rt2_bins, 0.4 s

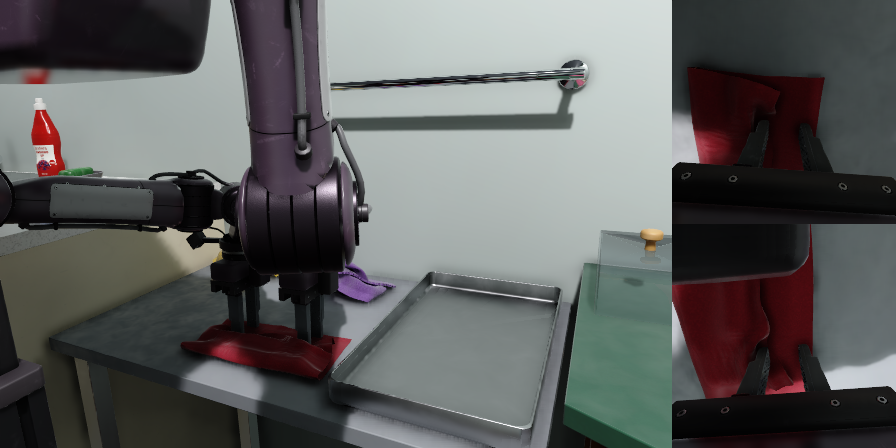R 379 -54 735, -6 0 -100, 100 3 -6, 32. L 371 69 734, -5 0 -100, 100 2 -5, 33. Base. Camera -257 -432 1104, 86 44 -25, 44 -90 -4

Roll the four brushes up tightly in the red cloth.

0 123 128 128 127 125 128 163 124 128 128 128 126 127 164 128 128 128
